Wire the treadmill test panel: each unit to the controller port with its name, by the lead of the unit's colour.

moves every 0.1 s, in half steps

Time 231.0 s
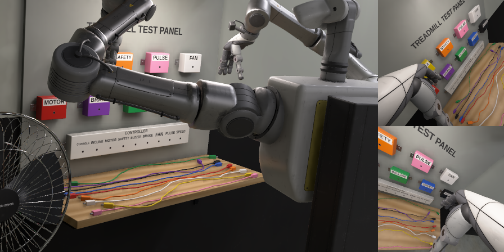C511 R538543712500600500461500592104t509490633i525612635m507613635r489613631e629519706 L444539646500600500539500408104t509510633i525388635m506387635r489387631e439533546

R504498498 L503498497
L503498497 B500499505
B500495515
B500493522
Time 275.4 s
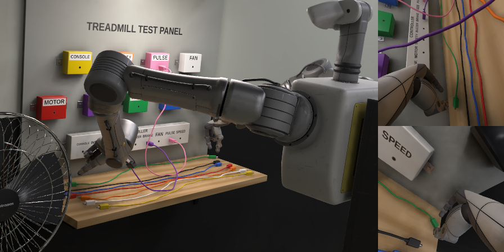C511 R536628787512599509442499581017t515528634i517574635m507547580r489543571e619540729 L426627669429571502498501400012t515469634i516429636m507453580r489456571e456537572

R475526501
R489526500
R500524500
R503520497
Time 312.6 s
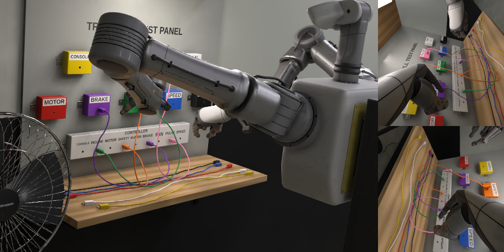C511 R522596702492570571400499490009t516533635i517569636m507547580r489543571e606512720 L459571644440573534477524406009t516467634i516431636m507453580r489456571e466513521

R571512567500548500500e520504508 L486570471486448500500
R571514567500548500500e520506508 L491570475486448500500
R571518567501548499500e517512508 L494572478487448502500
R573526566501546499500e520516511 L497574480487448502500
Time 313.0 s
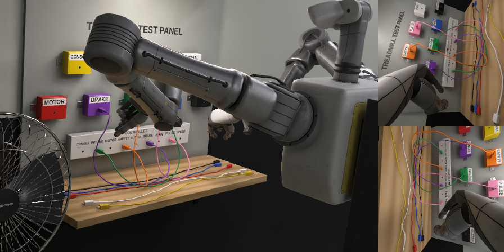C511 R538599716516571569403499524009t516533635i517569636m507547580r489543571e612513722 L455586637434575503513516402009t516467634i516431636m507453580r489456571e461516535

R573540563500546500500e516528512 L499578480486448500500
R571552559500548500500e509538514 L499578480486450500500
R564570555501548499500e495552514 L498582482486450500500
R552584549501546499500e485564513 L492586482486448500500
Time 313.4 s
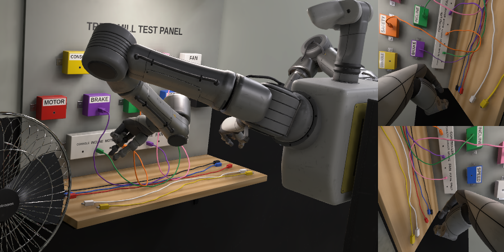C511 R553610728538571559416499554009t516533635i517569636m507547580r489543571e615521725 L454603631438574473548507412009t516467634i516431636m507453580r489456571e457522557

R519584559500536500500e472562506 L480592492487450502500
R485572574500526500500 L465594505489454500500
R456546582500514500500 L444580533492470500500
R437526581e463528493 L427562557e507544559
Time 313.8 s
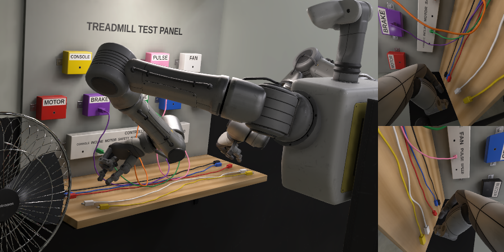C511 R552625742550571550429500570009t516533635i517569636m507547580r489543571e609532726 L447621632451571449572501431009t516467634i516431636m507453580r489456571e457534574

R433510571e460518490 L423536570500498500500e508528549
R438504560e463518490 L427514569e510520542
R450500549 L441502560e510516537
R461500538 L456500549e508516529
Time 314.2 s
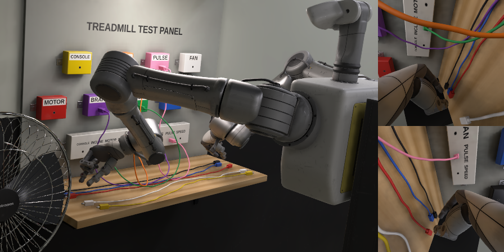C511 R539627756550571550429500571009t516533635i517569636m507547580r489543571e602534724 L432627645452570448573500432009t516467634i516431636m507453580r489456571e459538583

R475498523 L474498530e506512522
R489500509 L489500514e503508511
R497496503 Le503502508
hold
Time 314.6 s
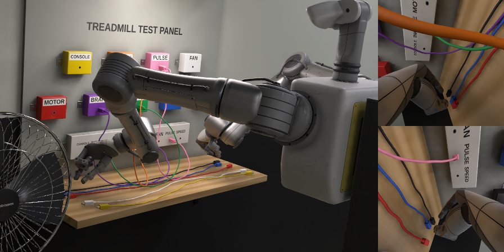C511 R536627759549571550429499570009t516533635i517569636m507547580r489543571e600535724 L428627650451571449573501432009t516467634i516431636m507453580r489456571e459539585

hold
hold
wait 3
R500500497 L499498499
hold
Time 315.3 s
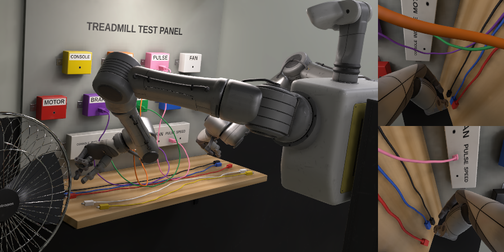C511 R536627759549571551429499570009t516533635i517569636m507547580r489543571e600536724 L428627650451571449573501431009t516467634i516431636m507453580r489456571e459539585

R501498499
hold
hold
R506506503 L497508500
R509514508 L493520502
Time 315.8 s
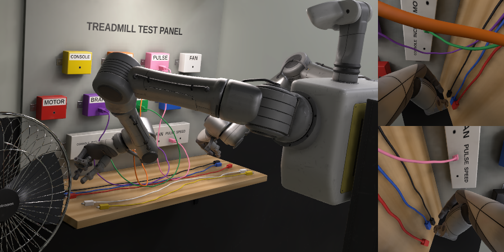C511 R536627759549571551429499570009t516533635i517569636m507547580r489543571e600536724 L427627650451571449573501431009t516467634i516431636m507453580r489456571e459539585

R512518511500502500500 L492528500
R510518512 L494530500500502500500
R507520507 L498530496
R506522503 L500526492
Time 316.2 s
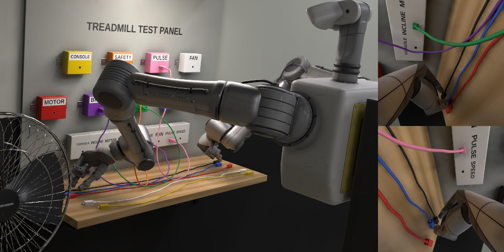C511 R537632762550571550430499571009t516533635i517569636m507547580r489543571e601539724 L426634650451571449572501431009t516467634i516431636m507453580r489456571e459544586

R506522500 L497516483
R507522501 L492506476
R509516505 L488502475
R510508507t500503500i500498500 L484502476t500499500i500502500
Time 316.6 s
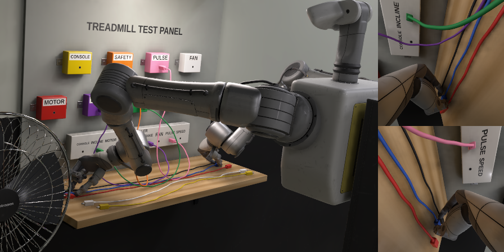C511 R538636762550571550430499571009t516533635i517569636m507547580r489543571e601543724 L424636647451571449572501431009t516467634i516431636m507453580r489456571e458546583

R512502508t501506500i500495500 L485502481t501496500i501506500
R510502507i500495500 L490502485t500501500e497500497
Rt501505500i501494500 L494502492i501506500
Li500506500
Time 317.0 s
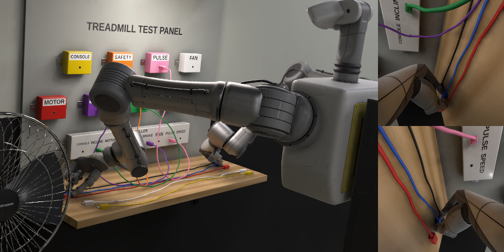C511 R540637764549571550429499571002t516538635i517565636m507547580r489543571e602543725 L422637644451571449572501431005t516466634i517437636m507453580r489456571e458545581

Rt501511496i502489496m500500499r500500499 Li500506500
Rt502522491i503479491m500500496r500500497 Lt500496499i501506498
R501494499t503530486i505472486 L503496497t501491498i502510496m500500498r500500499
R501488496t503527489i505476489m500500496r500500497 L504490498t501489498i502511496m500500497r500500497
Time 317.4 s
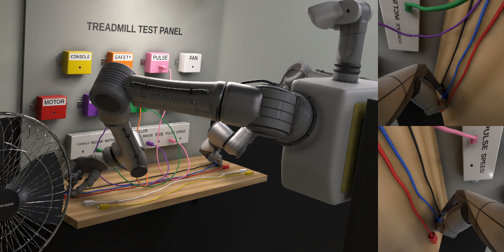C511 R540637764550571550429499571000t517539634i517562635m507547577r489543569e602543725 L422637644451571449572501431003t516466634i518441636m507453580r489456571e458545581

R501478490t502524490i504478490m500500497r500500497e494486497 L508480497t501489497i502511496m500500497
R502468486t501515495i502486495m500500497r500500497e494480497 L514468497t501488497i502512496m500500497r500500497
R504460479t501512496i502489496m500500497r500501497e497472497 L521460498t501487497i502514495m500500497r500499498
R505460477t501512496i502488496m500500497r500501497e497476497 L523460499t501486496i502515494m500500497r500499498
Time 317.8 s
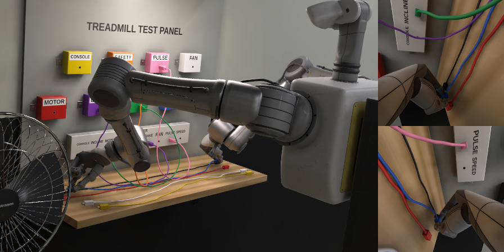C511 R540631761549571550429499571000t517539634i517563635m507547573r489544565e603538725 L424631643451571450572501431002t516465634i518441636m507453575r489456567e457541580

R504474484t501512496m500500497r500501497e499490499 L517474497t501485495i502516493r500499498
Rt501512496m500500497r500501497 Lt501483495i503517493m500500498
Rt501512496m500500497 L501498501t501482494i503518493
Rt501512496m500501497r500501498 L501500501t502481494i504519492m500499498r500500499
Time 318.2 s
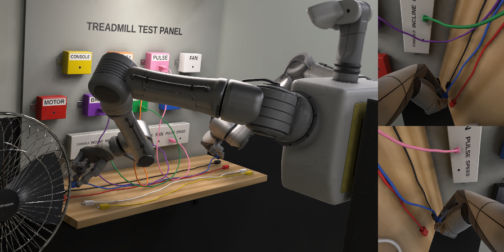C511 R540628760549571550429499571000t517539634i517563635m507547570r489545561e604536725 L426628643451571449572501431002t516465634i517441636m507453573r489455565e457539579

R501498499t501512496r500501499 Lt502480493i504520491
Rt501512496r500501499 Lt502480493i501521490r500499498
Rt500512496 Lt502479492i497522489m500500499
Rt500512496 Lt503477492
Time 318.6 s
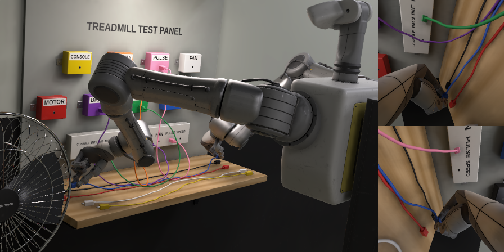C511 R540628760549571550429499571001t517539634i517563635m507548568r489546560e604536725 L426628643451571449572501431002t516465634i518442635m507452571r489454563e457539579

Rt500512496 Lt503476491i505524489m500500499r500500499
Rt500513496 Lt503475491i504525488m500500499
Rt500513496 Lt503474490i505526487m500500498r500500499
Rt500512496 Lt503473490i505527487
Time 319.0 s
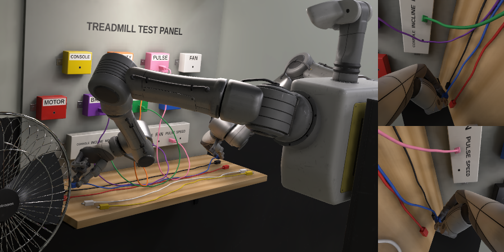C511 R540628760549571550429499571001t517539634i517563635m507548568r489546560e604536725 L426628643451571449572501431002t516465634i519442636m507452570r489454562e458539579

Rt500513496 Lt504472489i505528486r500499499
R505492494500496500500t500513496 L513486498500502500500t504471488i505528485
R510482487500490500500t500513496 L528468499501508501500t504471488m500499499
R515472478500484500500t500513496 L548446501503516500500t504472488r500500499
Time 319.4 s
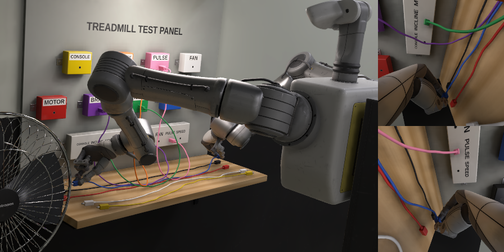C511 R541627759548571552427499569001t517539634i517563635m507548568r489546560e606534725 L428625644449571451570501429001t516464634i518442635m507452569r489453561e457537578

R522464471500478500500t500513496 L565430501503522500500t504472488e501450479
R525458468500472500500t500513496 L578416502503526500500t504472488
R524456465500468500500t500514495i502486495 L582410503503530500500t504472489
R524456465500466500500t501517494i503483494e568478509 L585412509503532500500t504472489
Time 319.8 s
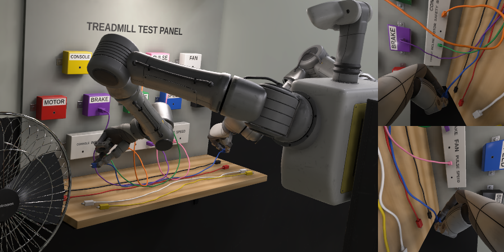C511 R544620753539571559417499555001t517539634i517563635m507548568r489546560e616527727 L441612645442572461558503419002t516464634i518441635m507451568r489453560e458526572

R523456464499466499500t501520492i504480492e574486509 L588418515504534498500t504472489
R522456465499466499500t501523491i504478490e572484505 L590424527504534498500t504472489
R519458466500466500500t502525489i504475488e564476500 L592434540504536498500t504472489
R515460464500464500500t502527488i504472487e559474496 L595448554504538498500t504472489
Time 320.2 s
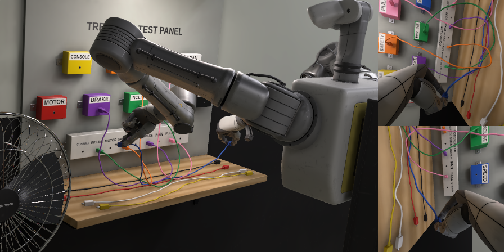C511 R548610745521571568405499530000t517540634i517563635m507548568r489546560e632523728 L461593651434573482533506406002t516464634i518442635m507451568r489453560e459517570

R509462462500464500500t502527488i505473487e556476496 L594462564506538500500t504472489
R505466460499464499500t502527488e548482493 L590472571506538500500t504472489
R498468462499466499500t502527488e544482495 L586480575504540498500t504472489
R489472462497466500500t502527488e531488493 L584482577504540498500t504472489
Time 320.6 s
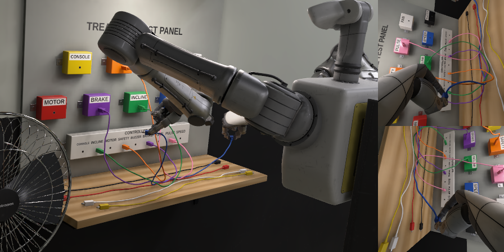C511 R549603739505571571400500507000t517540634i519563635m507548568r489546560e642519727 L478588665432573501509509401002t516464634i518442635m507451568r489453560e463514579

R478478462499464501500t502527488e518492495 L586482578507540498500t504472489
R469488468500464500500t502527488 L584484577507538498500t504472489
R461498480500464500500t502527488 L583484578507538498500t504472489e520502552
R455504496497464500500t502527488 L583484578506540500500t504472489e521506553
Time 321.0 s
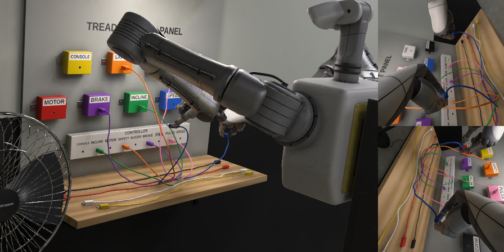C511 R543600732487571569402500482000t517540634i519563635m507548568r489546560e645518726 L496584683435573522481512403002t516464634i518442635m507451568r489453560e467514591

R454510508497464500500t503527488 L584482580506540500500t504472489e523508552
R455514518500464500500t503527488 L583484581507538498500t504472489e523512552
R460518525500464500500t503527488 L579484583507536498500t504472489e524514553
R460518531499464501500t503527488 L566482590506534497500t504472489e524518550
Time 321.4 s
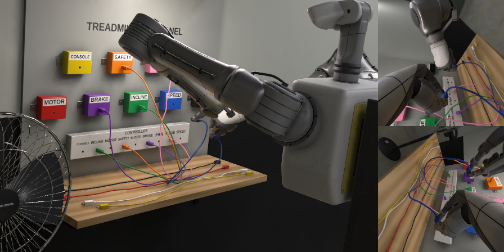C511 R533602734470571564410501457000t517540634i519563635m507548568r489546560e644522727 L514581701444572541456516412002t516464634i518442635m507451568r489453560e472514602

R461522535499464501500t503527488 L547484599506534497500t504472489e524522547
R461522538500466500500t503527488 L514486604507532498500t504472489
R462522541500468500500t503527488 L476490604506528500500t504472489
R463522536499474501500t503527488 L447494593504520498500t504472489
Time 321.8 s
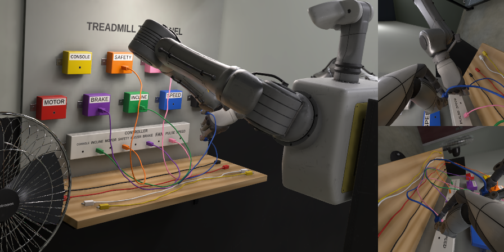C511 R523608742454572552425500434000t517540634i519563635m507548568r489546560e642533730 L521578726456571556435518426002t516464634i518442635m507451568r489453560e477518611

R466520536499484501500t503527488 L436496577t504472489
R468518531500492500500t503527488 L441496560t504472489
R472514523t503527488 L450496544t504472489
R482508516t502524490i503475489 L465496528t504472489
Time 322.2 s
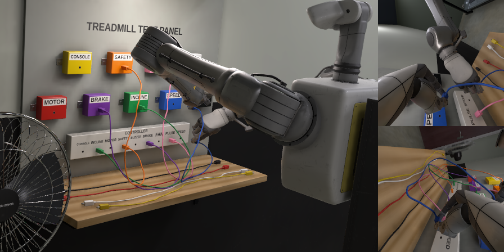C511 R516612749450572548431500428000t517540634i519563635m507548568r489546560e636542730 L509578740459571558432519429002t516464634i518442635m507451568r489453560e479522615

R490502507t502515494i502483493 L481496512t504472489
Rt501511496i500488495 L493498502t504472489
Rt501512496 L497498497t504472489
Ri501488496 Lt504472489
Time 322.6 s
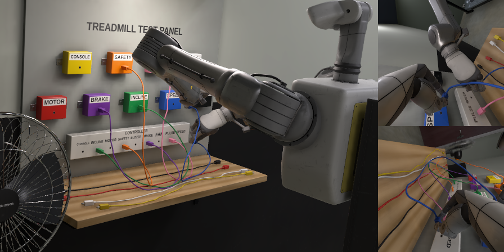C511 R515613751450572548431500428001t517539634i517563635m507548568r489546560e635543731 L507578742459570558432520429002t516464634i518442635m507451568r489453560e479523616

Rt502512496 Lt504472489
Lt504472489
Lt504472489
R498498496 Lt504472489
